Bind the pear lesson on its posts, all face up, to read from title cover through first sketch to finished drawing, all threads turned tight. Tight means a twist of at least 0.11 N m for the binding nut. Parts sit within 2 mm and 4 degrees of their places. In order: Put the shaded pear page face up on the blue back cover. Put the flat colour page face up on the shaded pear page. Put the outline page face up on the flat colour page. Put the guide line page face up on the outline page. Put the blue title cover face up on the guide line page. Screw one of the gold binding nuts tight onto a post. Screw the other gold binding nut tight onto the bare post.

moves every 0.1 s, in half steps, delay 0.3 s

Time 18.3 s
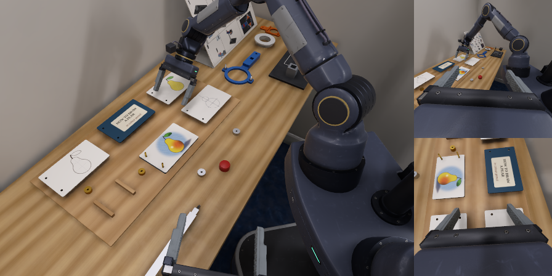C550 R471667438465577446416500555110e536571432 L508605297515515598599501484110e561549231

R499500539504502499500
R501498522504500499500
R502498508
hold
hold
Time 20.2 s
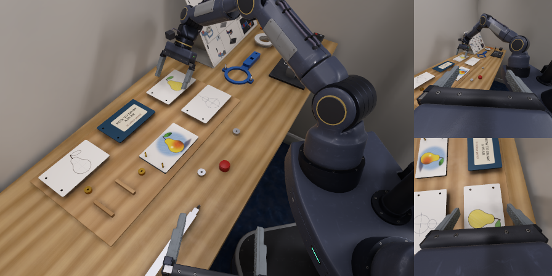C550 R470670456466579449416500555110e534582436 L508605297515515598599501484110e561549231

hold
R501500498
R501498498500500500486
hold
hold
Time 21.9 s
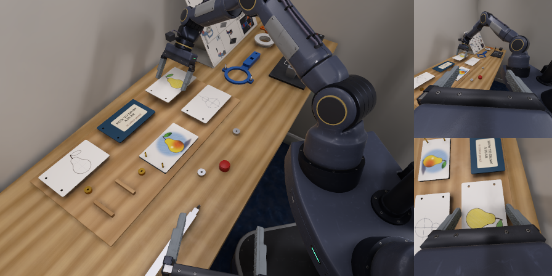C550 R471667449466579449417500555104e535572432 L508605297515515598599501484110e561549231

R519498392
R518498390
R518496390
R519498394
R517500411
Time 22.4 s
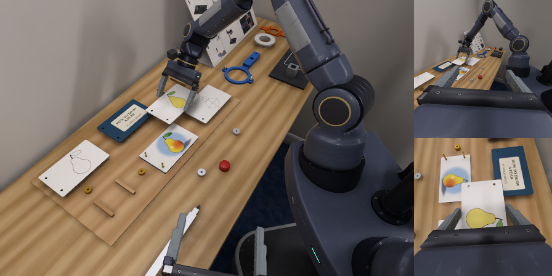C550 R475667420466579449417500555104e538559424 L508605297515515598599501484110e561549231

R513502429
R510502448
R506504468
R504502483
hold
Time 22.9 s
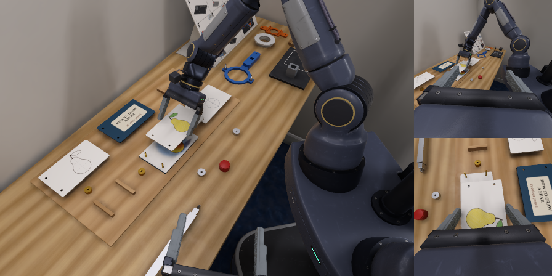C550 R479667397467579449416500555104e539554419 L508605297515515598599501484110e561549231

hold
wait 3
R502498501
hold
hold
hold
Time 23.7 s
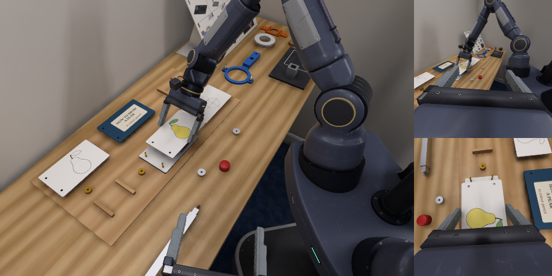C550 R479668394467579449416500555104e538554419 L508605297515515598599501484110e561549231

R491500482
R479500464
R478500462
R485500471
R492504483
R496506491e496510507
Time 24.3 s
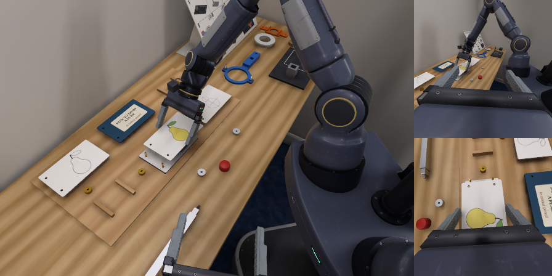C550 R476668390467579449416500555104e536554418 L508605297515515598599501484110e561549231

R499506496e497512511
R502508500e496510507
R502510500e493510504
R502512500e493512504
R502514500e491514506
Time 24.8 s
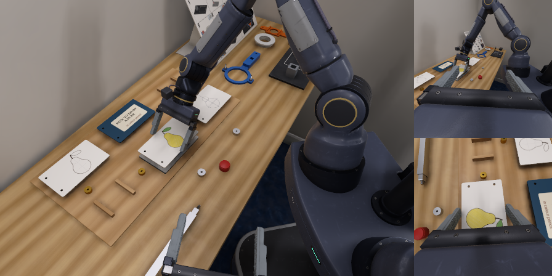C550 R474670387467579449416500555104e534556419 L508605297515515598599501484110e561549231

R502516500e491516506
R502512500e493512506
R502508500e495510503
Re496504501
R502500500
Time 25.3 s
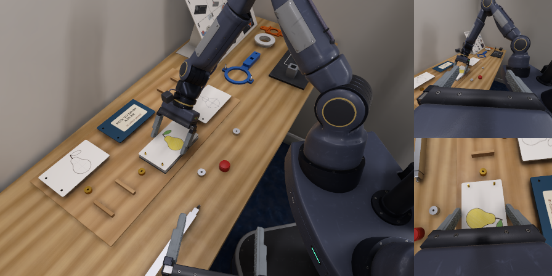C550 R474674387467579449416500555104e533560420 L508605297515515598599501484110e561549231

hold
hold
R502498500500500500510
hold
hold
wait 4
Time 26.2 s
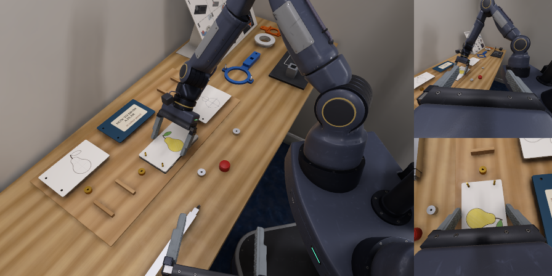C550 R474675387467579449416500555104e532560420 L508605297515515598599501484110e561549231

hold
R502490500499500502500
R502476500
R495464497497500503500
R479458491
R452466481497500503500
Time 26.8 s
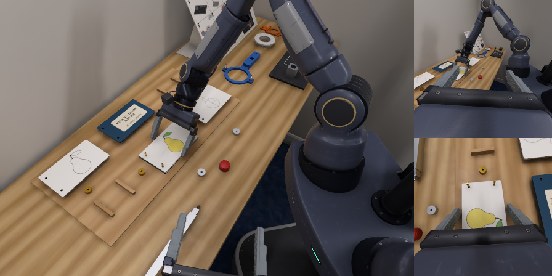C550 R474674387466579448416500555110e534559420 L508605297515515598599501484110e561549231

R423482472497500503500
R409496467496500501500
R403500466497500503500
R403500466497500503500
R401500465497500503500
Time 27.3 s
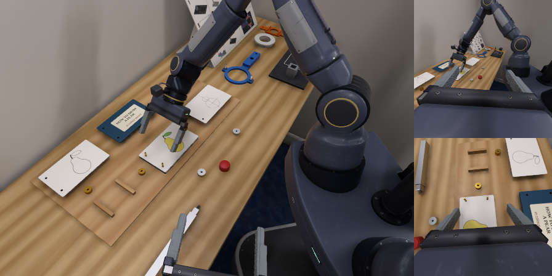C550 R461666382465576446416500555110e528560414 L508605297515515598599501484110e561549231

R401498465497500503500
R401498465497502505500
R403500466497502505500
R405500466
R410500469497500503500
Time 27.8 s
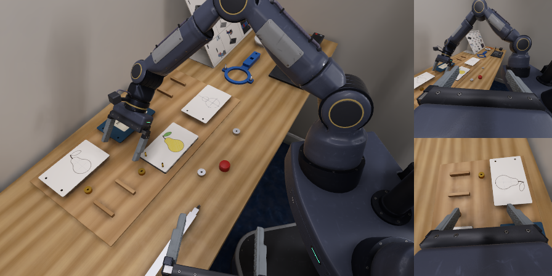C550 R435667373464574443416501554110e513572405 L508605297515515598599501484110e561549231

R427498473497500503500
R446498482497502505500
R462498487497502505500
R480498493
R493498498
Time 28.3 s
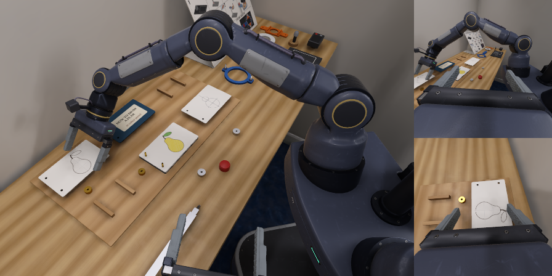C550 R412667365462572441416500555110e503588395 L508605297515515598599501484110e561549231

hold
hold
R502498500498500500500
hold
hold
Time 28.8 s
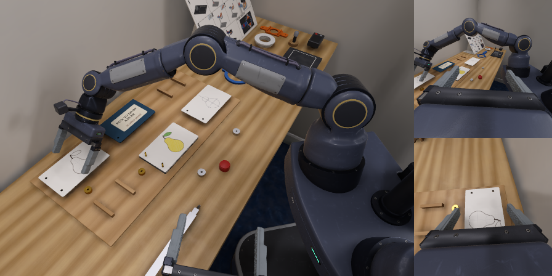C550 R408667364461571441417500555110e502591393 L508605297515515598599501484110e561549231

R502508501
R502520501
R504524501
R504522499
R502516500
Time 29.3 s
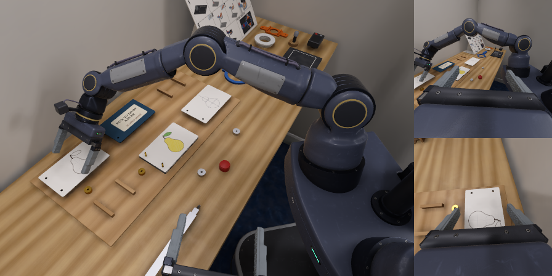C550 R408669364461570440417500555110e502594394 L508605297515515598599501484110e561549231

R502510500
hold
hold
hold
R502498500500500502486
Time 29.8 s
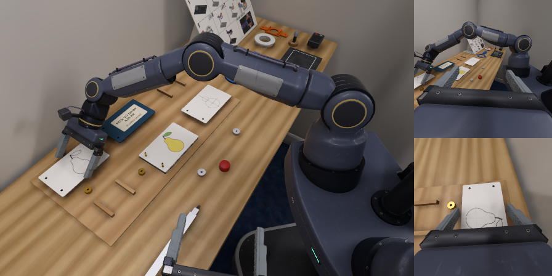C550 R408673364461570440417500555110e501596394 L508605297515515598599501484110e561549231

hold
R502498500500500500500
hold
hold
hold
R502490500
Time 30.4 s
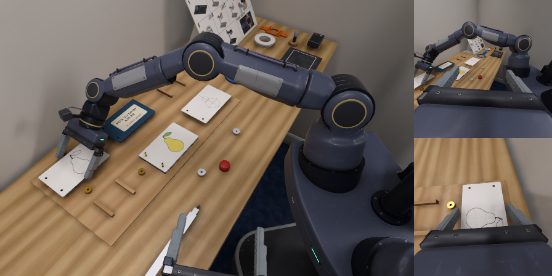C550 R408674364461570440417500555106e501596394 L508605297515515598599501484110e561549231

R504474501
R516464506500500500490
R539464515
R567474529
R592484539
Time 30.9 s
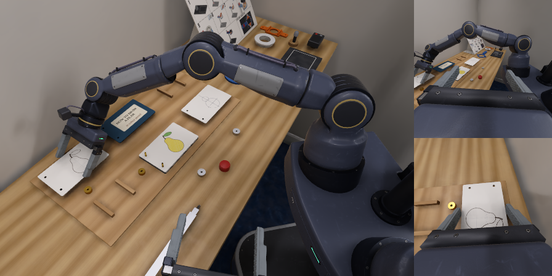C550 R408671364461570440417500555104e502592395 L508605297515515598599501484110e561549231

R604494545
R605498542
R608500544
R608498546
R608498546
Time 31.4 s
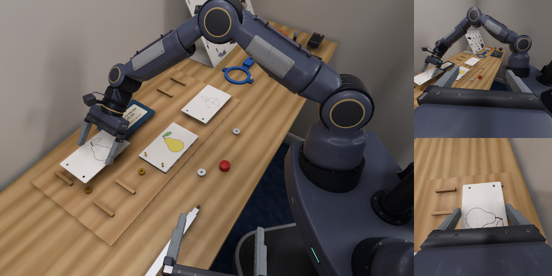C550 R429666373460570441417500555104e514573408 L508605297515515598599501484110e561549231

R608498546
R606498544
R603498543
R596500540
R583504535
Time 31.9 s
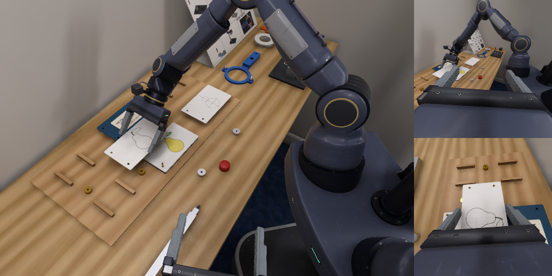C550 R456666385460570441417500555104e530563420 L508605297515515598599501484110e561549231

R562506524
R539504515
R525502510
hold
hold
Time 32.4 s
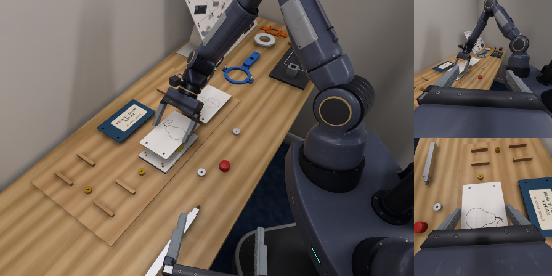C550 R477667393461570440417500555104e540558426 L508605297515515598599501484110e561549231

hold
R491500482
R481502465
R478502462
R483502471
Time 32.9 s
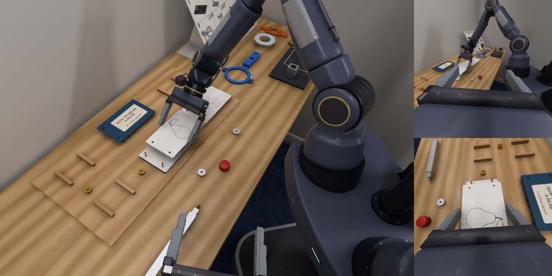C550 R479668394461570441417500555104e540558426 L508605297515515598599501484110e561549231

R492504483
R498504492
R500506498
R500508500
R502514500
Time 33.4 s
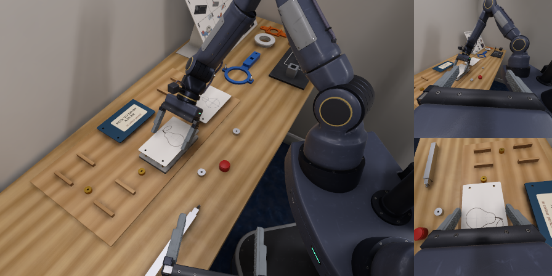C550 R474669387461570440416500555104e537560425 L508605297515515598599501484110e561549231

R504516499
R502514500
R502510500
R502506500
hold
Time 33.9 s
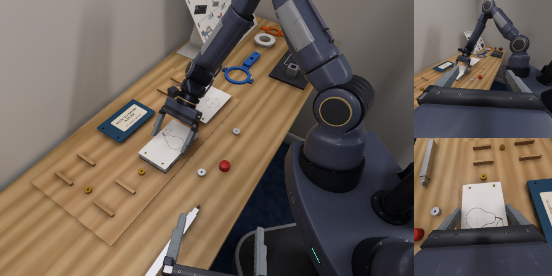C550 R474672387461570440416500555104e535563426 L508605297515515598599501484110e561549231

hold
hold
R502498500500500500510
hold
hold
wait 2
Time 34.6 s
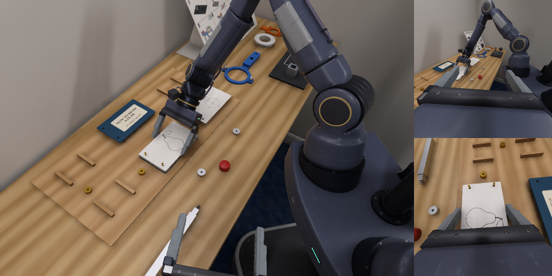C550 R474674387461570440416500555104e535564427 L508605297515515598599501484110e561549231

hold
R502492500
R502478500502500500500
R506466507504500499500
R514458517505500497500
R528464538505500497500
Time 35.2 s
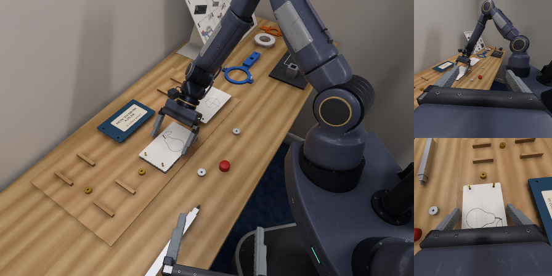C550 R474672387461571441417500555110e536562426 L508605297515515598599501484110e561549231

R540480564505500497500
R549496583505500497500
R552502588505500497500
R552504586503500497500
R554504588503500497500
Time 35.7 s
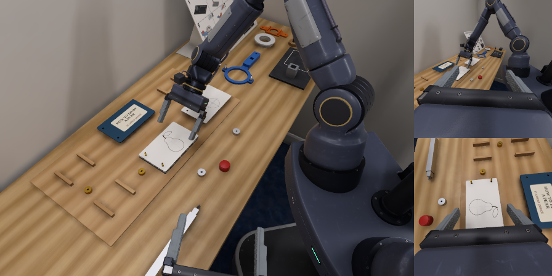C550 R482666400463574444417500555110e543554424 L508605297515515598599501484110e561549231

R554504588505500497500
R554502588505500497500
R548502577505500497500
R540502564505500497500
R530502546505500497500e512506514
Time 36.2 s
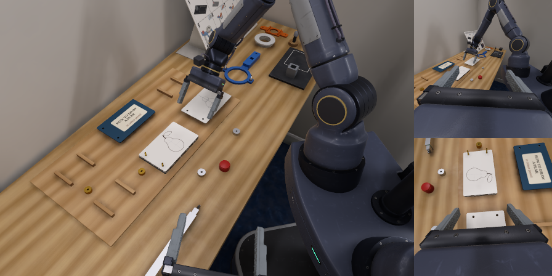C550 R496667423465578447417500555110e549554428 L508605297515515598599501484110e561549231

R522500532
R513500519504500499500
R506498507
R502498501
hold
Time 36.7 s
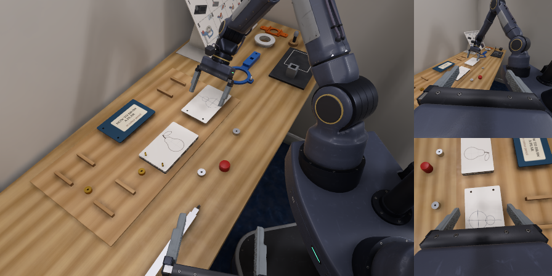C550 R503667435467580450417500555110e551556430 L508605297515515598599501484110e561549231

hold
R501510498
R501522498
R502526500
R502522500
R502516500500498500500
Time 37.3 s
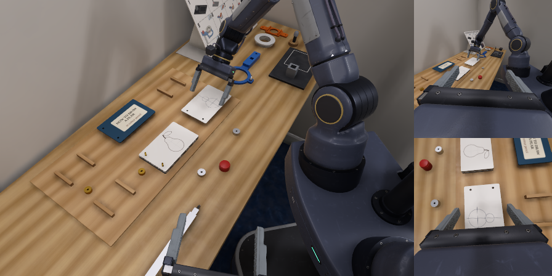C550 R503669435467581451417500555110e551557431 L508605297515515598599501484110e561549231

R502510500
hold
R501500498
R501498498500500500486
hold
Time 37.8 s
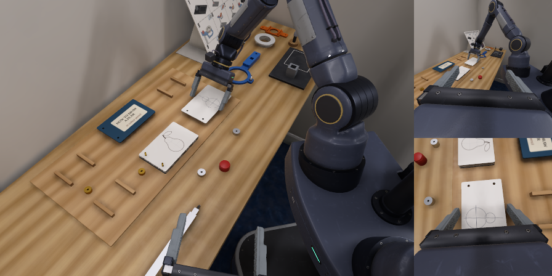C550 R503674435468581450416500554110e549560433 L508605297515515598599501484110e561549231

hold
hold
R502496500
R502484500
R501470496502500500490
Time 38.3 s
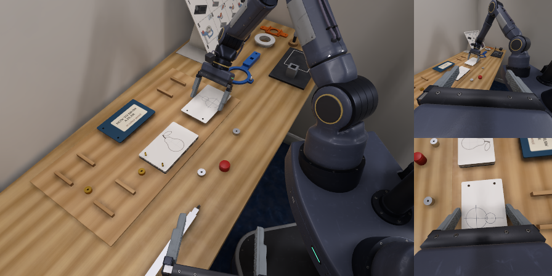C550 R503674435468581450416500554104e549560433 L508605297515515598599501484110e561549231

R491464480
R480466460500500500500
R465478434
R455490418
R449496410
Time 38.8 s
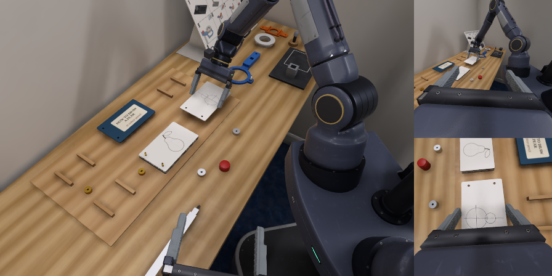C550 R501668431468581451416500554104e550555429 L508605297515515598599501484110e561549231

R448498408
R449498410
R451498411
R459500424
R469504440
